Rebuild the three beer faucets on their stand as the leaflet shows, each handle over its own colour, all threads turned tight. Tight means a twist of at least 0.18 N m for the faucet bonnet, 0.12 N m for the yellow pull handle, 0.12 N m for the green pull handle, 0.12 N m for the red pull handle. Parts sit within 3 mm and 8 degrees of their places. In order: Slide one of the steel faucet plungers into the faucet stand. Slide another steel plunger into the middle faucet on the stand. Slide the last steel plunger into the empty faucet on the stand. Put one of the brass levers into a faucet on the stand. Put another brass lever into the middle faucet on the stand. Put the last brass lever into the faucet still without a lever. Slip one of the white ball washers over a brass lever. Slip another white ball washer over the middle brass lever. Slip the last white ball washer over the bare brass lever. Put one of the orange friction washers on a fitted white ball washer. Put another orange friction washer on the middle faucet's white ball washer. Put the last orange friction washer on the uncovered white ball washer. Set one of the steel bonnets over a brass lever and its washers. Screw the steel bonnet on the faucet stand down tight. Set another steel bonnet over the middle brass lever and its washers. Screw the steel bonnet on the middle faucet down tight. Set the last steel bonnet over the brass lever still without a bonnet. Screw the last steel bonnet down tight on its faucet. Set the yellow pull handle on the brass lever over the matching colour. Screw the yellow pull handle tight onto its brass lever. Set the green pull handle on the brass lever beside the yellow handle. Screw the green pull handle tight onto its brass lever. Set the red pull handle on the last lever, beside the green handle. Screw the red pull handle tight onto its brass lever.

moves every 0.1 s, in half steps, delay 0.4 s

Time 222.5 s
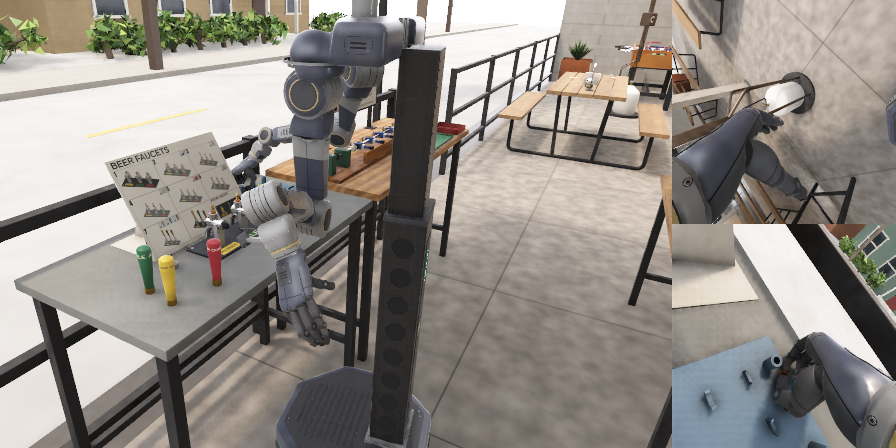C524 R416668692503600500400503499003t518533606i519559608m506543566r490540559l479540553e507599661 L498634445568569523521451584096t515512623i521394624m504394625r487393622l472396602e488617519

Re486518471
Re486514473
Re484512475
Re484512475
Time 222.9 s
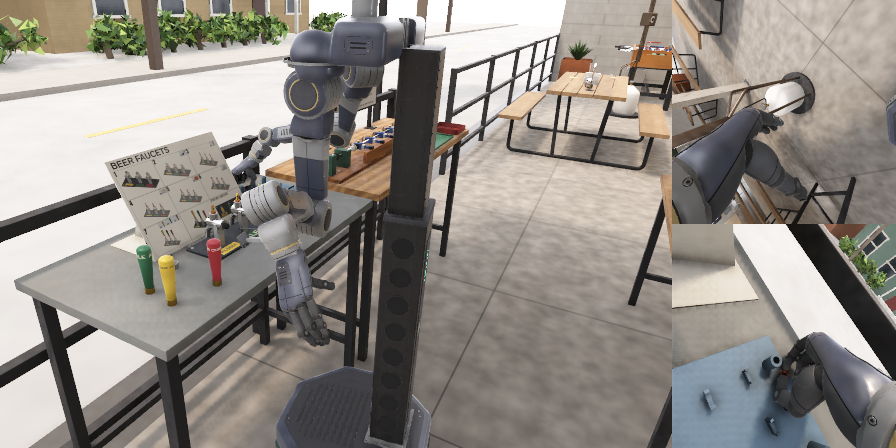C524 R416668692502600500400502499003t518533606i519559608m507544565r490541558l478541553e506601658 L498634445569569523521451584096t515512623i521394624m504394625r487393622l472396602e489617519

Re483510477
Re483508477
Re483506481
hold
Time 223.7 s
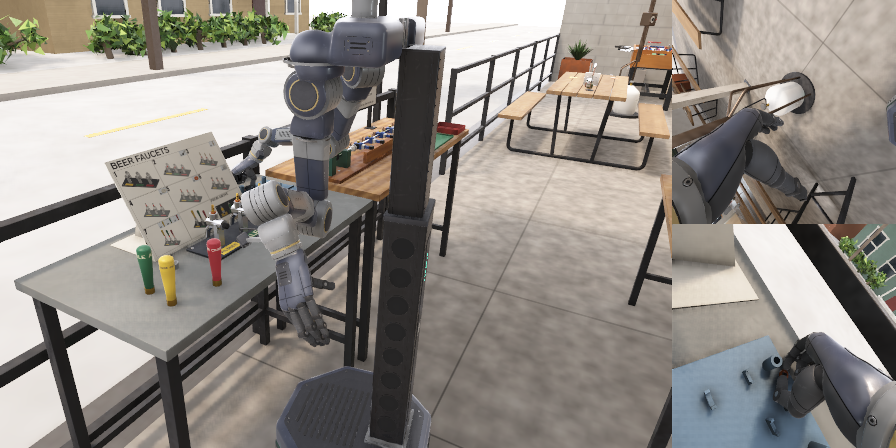C524 R416668692503600500400503498003t518533606i519559608m507544565r490543557l479541553e500605648 L498634445569569523521451584096t515512623i521394624m504394625r487393622l472396602e489617519

R502484500
R504478498
R506476496
R512476493
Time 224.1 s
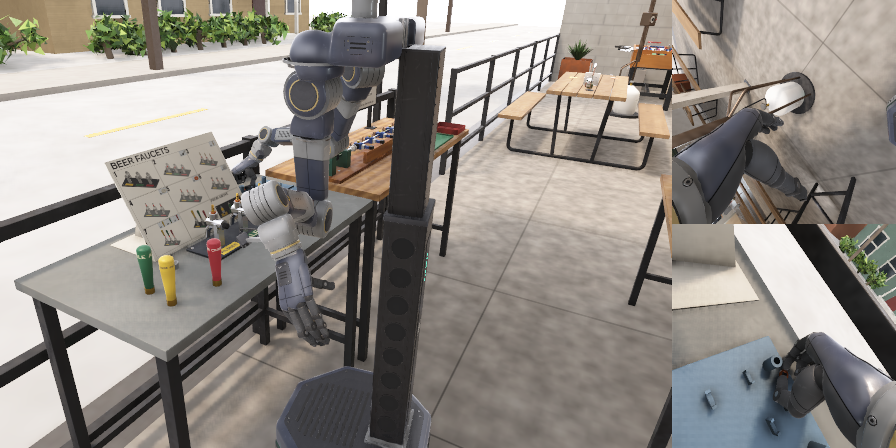C524 R416667692503600500400503498003t518533606i519559608m507544565r490543557l479541553e501606648 L498634445568569523521451584096t515512623i521394624m504394625r487393622l472396602e489617519

R519474487
R525468480
R532462470
R539458460
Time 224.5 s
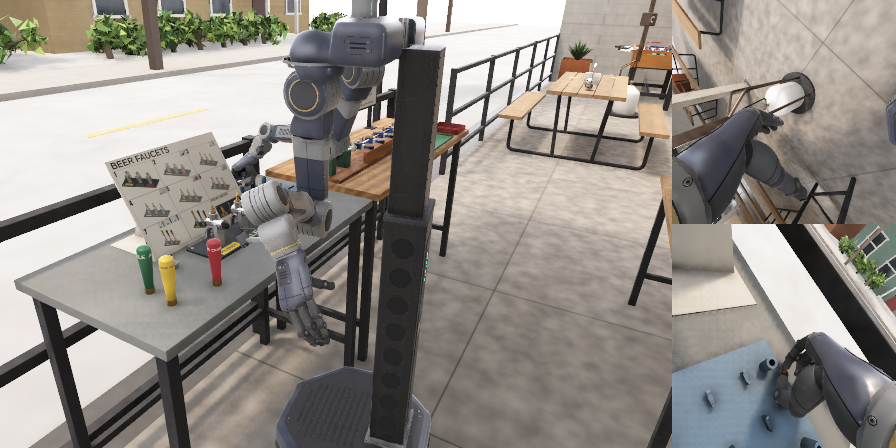C524 R417663691503600500400503499003t518533606i519559608m507544565r490543557l479541553e502607647 L498634445569569523521451584096t515512623i521394624m504394625r487393622l472396602e489617519

R541456454
R539456446
R536456442
R532460436
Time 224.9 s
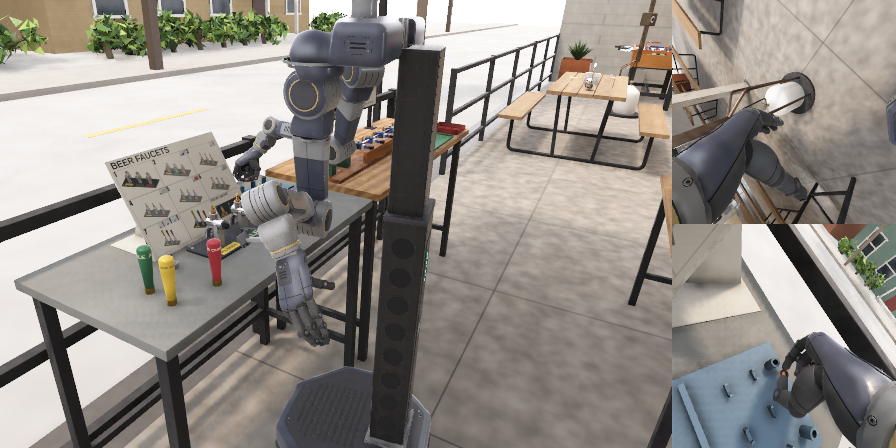C524 R423655686502600500400502499003t518533606i519559608m507544565r490543557l479541553e509611641 L498634445569569523521451584096t515512623i521394624m504394625r487393622l472396602e489617519

R530464434
R528466432
R526468430
R523472427
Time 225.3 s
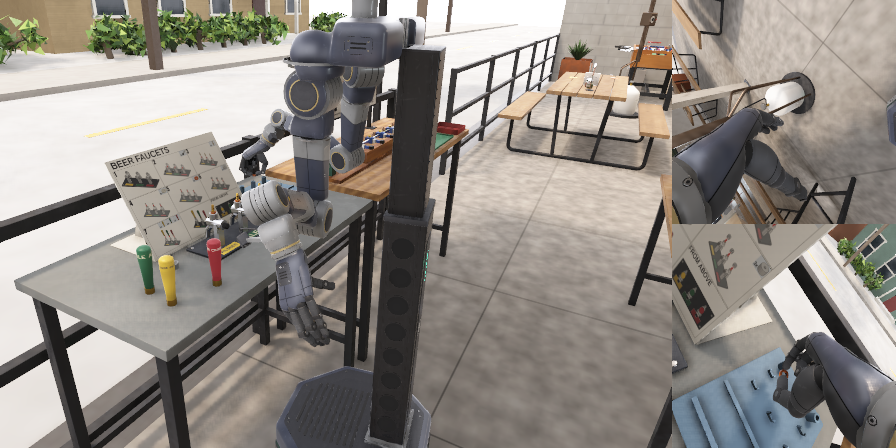C524 R431646674502600501400502499003t518533606i519559608m507544565r490543557l479541553e515615631 L498634445569569523521451584096t515512623i521394624m504394625r487393622l472396602e489617519

R521476425
R519478425
R517480425
R515482425
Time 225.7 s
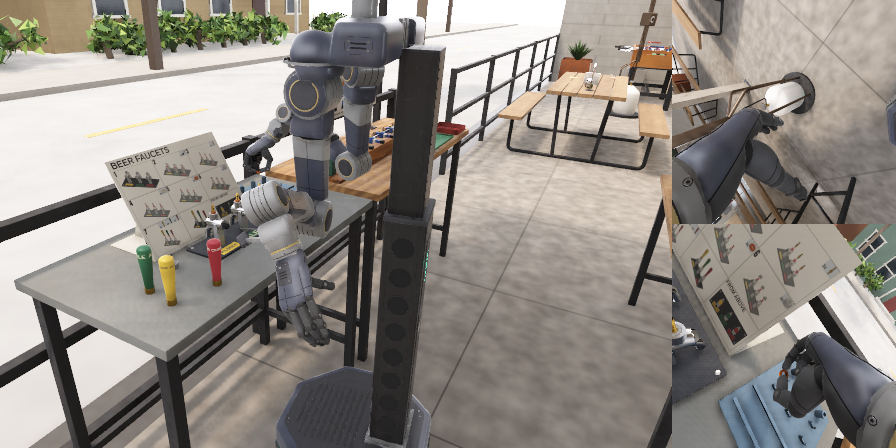C524 R437638659502600501400502499003t518533606i519559608m507544565r490543557l479541553e520617621 L498634445569569523521451584096t515512623i521394624m504394625r487393622l472396602e489617519

R512484429
R510490436
R509494446
R506498460
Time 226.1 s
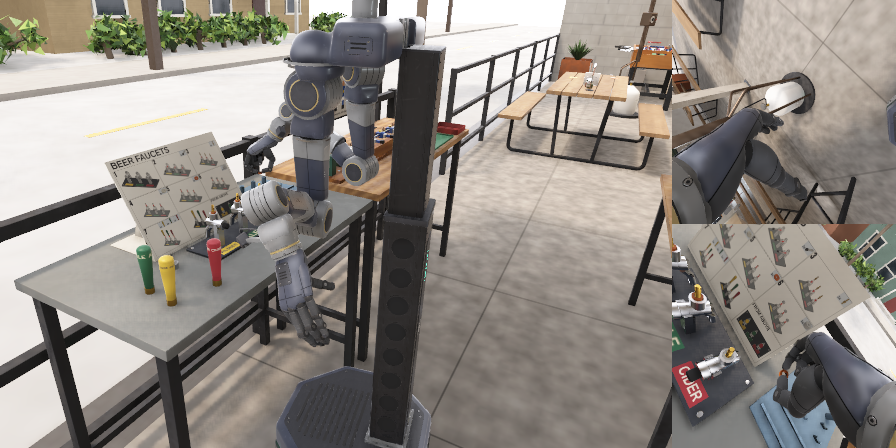C524 R440634642502600501400502499003t518533606i519559608m507544565r490543557l479541553e525617612 L498634445569569523521451584096t515512623i521394624m504394625r487393622l472396602e489617519

R504500470
R503502478
R503506484
hold
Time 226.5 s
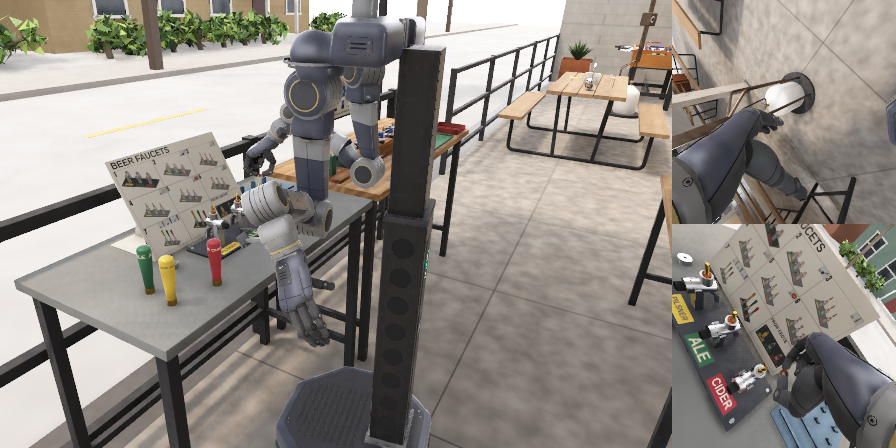C524 R442632629502600500400502499003t518533606i519559608m507544565r490543557l479541553e530617607 L498634445569569523521451584096t515512623i521394624m504394625r487393622l472396602e489617519

hold
hold
hold
hold
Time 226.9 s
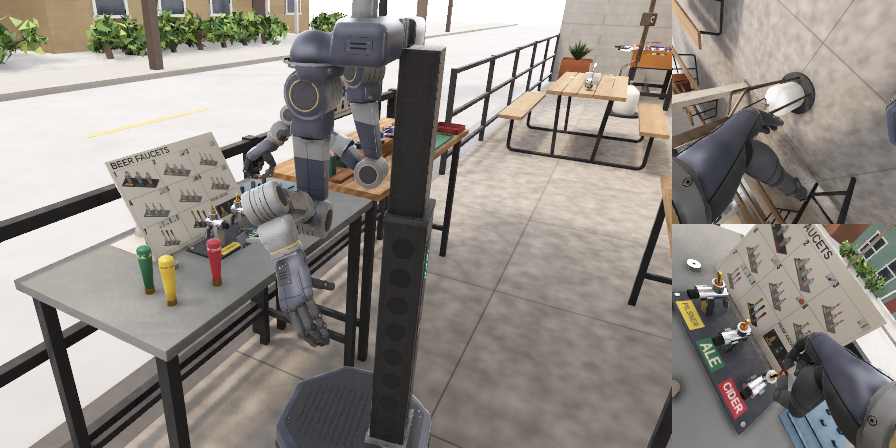C524 R442633624503600500400503498003t518533606i519559608m507544565r490543557l479541553e532616605 L498634445569569523521451584096t515512623i521394624m504394625r487393622l472396602e489617519

hold
hold
R504500502
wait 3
R498506500
R496512500
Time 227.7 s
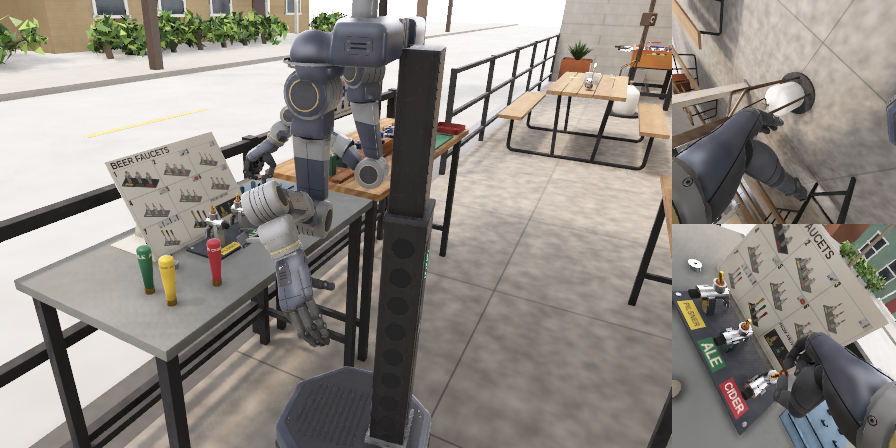C524 R443633624503600500400503499003t518533606i519559608m507544565r490543557l479541553e532616605 L498634445569569523521451584096t515512623i521394624m504394625r487393622l472396602e489617519

R498512500
R500508502
R500504502
R502502502
R502504502
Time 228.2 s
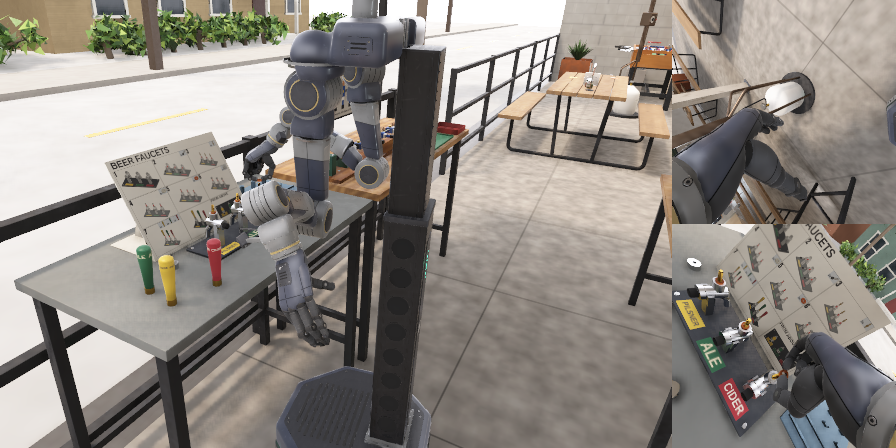C524 R442635624503600500400503498003t518533606i519559608m507544565r490543557l479541553e532616605 L498634445569569523521451584096t515512623i521394624m504394625r487393622l472396602e489617519

hold
R502504500
R502506500
hold
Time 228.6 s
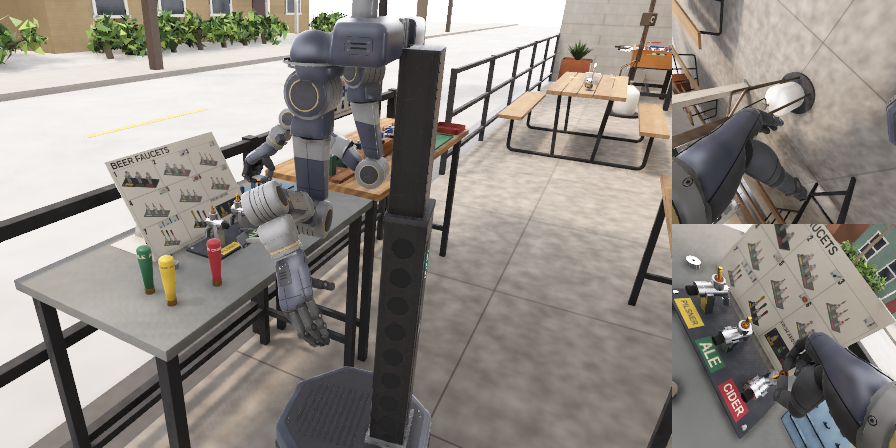C524 R442636625503600500400503498003t518533606i519559608m507544565r490543557l479541553e532616605 L498634445569569523521451584096t515512623i521394624m504394625r487393622l472396602e489617519

hold
hold
hold
hold
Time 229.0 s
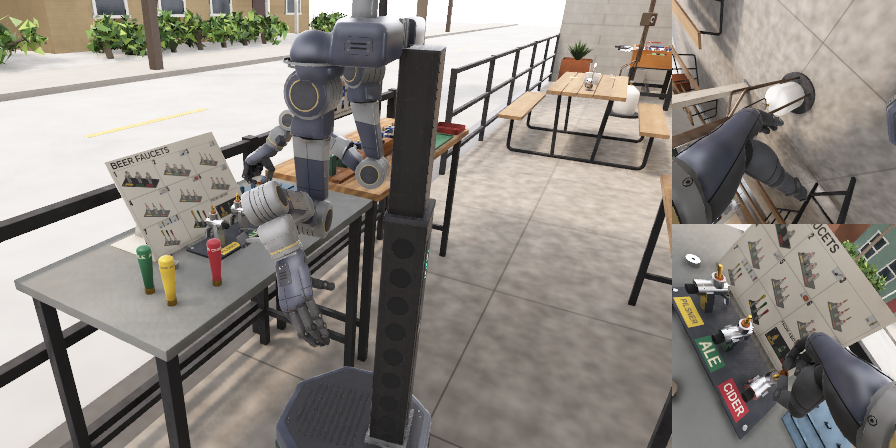C524 R441637625503600500400503498003t518533606i519559608m507544565r490543557l479541553e532616604 L498634445569569523521451584096t515512623i521394624m504394625r487393622l472396602e489617519

R502504500
R502510500
R502512500
R502512500
R502512500
R502512500
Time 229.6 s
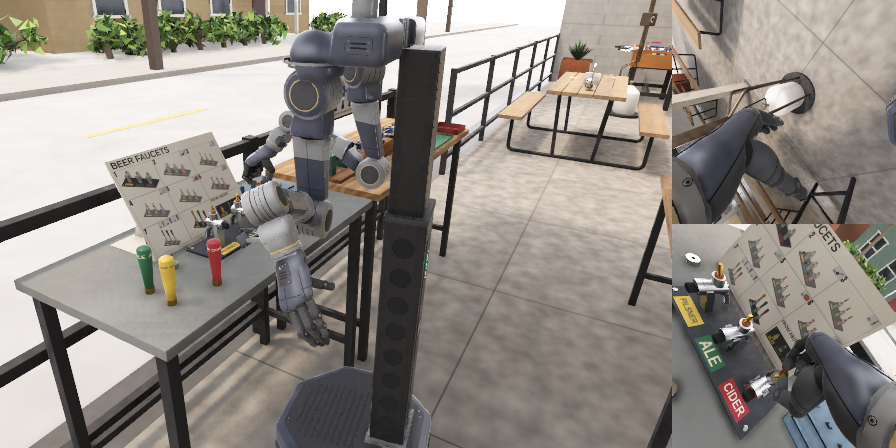C524 R441638625503600500400503498003t518533606i519559608m507544565r490543557l479541553e533616604 L498634445569569523521451584096t515512623i521394624m504394625r487393622l472396602e489617519

R502510500
R502506500
hold
hold
